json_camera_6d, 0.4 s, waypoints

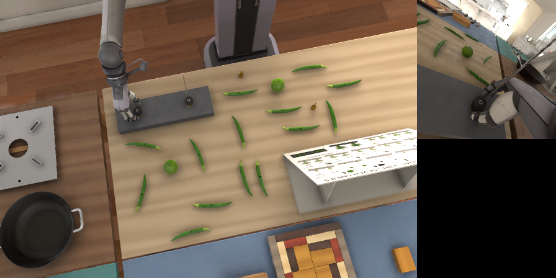R -236 -92 1146, 30 32 90, -18 94 -28, 36, tips 12 14 105, 20 62 106, 6 61 106, -8 35 50. Base. Camera 1109, -3 -31 -95
{"arm": {"position": [-0.236, -0.092, 1.146], "rotation": [0.937, 0.081, -0.341, -0.183, 0.942, -0.280], "gripper": 0.036, "thumb": [0.012, 0.014, 0.105], "index": [0.020, 0.062, 0.106], "middle": [0.006, 0.061, 0.106], "ring": [-0.008, 0.035, 0.050]}, "base": [0.000, 0.000, 0.000]}

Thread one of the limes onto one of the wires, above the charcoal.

{"arm": {"position": [-0.242, -0.095, 1.141], "rotation": [0.937, 0.081, -0.340, -0.186, 0.939, -0.288], "gripper": 0.049, "thumb": [0.013, 0.006, 0.105], "index": [0.020, 0.072, 0.105], "middle": [0.006, 0.073, 0.106], "ring": [-0.008, 0.034, 0.055]}, "base": [0.001, 0.001, 0.000]}
